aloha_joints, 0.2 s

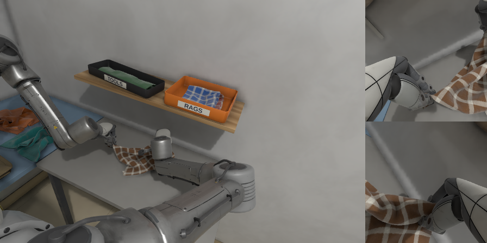R joints 67 40 -96 89 -4 -42 91, 751 -55 80, 42 0 -91, 80 47 37, 0, tips 17 43 134, 25 55 136, 6 51 135, -11 51 132. L joints 87 47 -122 120 21 -73 138, 624 144 96, 18 0 -98, -95 -25 -17, 0, tips 17 -43 135, 27 -52 135, 7 -53 137, -12 -51 132. Torso joints 760. Base. Camera 62 -352 752, 78 25 -57, 38 -91 13
[1.518, 0.816, -2.125, 2.095, 0.358, -1.272, 2.417, 0.00, 0.017, -0.043, 0.135, 0.027, -0.052, 0.135, 0.007, -0.053, 0.137, -0.012, -0.051, 0.132, 1.164, 0.697, -1.684, 1.557, -0.070, -0.731, 1.596, 0.00, 0.017, 0.043, 0.134, 0.025, 0.055, 0.136, 0.006, 0.051, 0.135, -0.011, 0.051, 0.132, 0.760, 0.000, 0.000, 0.000]

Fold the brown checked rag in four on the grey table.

[1.504, 0.818, -2.148, 2.031, 0.326, -1.215, 2.421, 0.00, 0.020, -0.068, 0.125, 0.021, -0.040, 0.129, 0.006, -0.044, 0.132, -0.012, -0.051, 0.132, 1.158, 0.642, -1.675, 1.466, -0.069, -0.696, 1.594, 0.00, 0.019, 0.065, 0.125, 0.021, 0.040, 0.130, 0.006, 0.045, 0.132, -0.011, 0.051, 0.132, 0.760, 0.000, 0.000, 0.000]
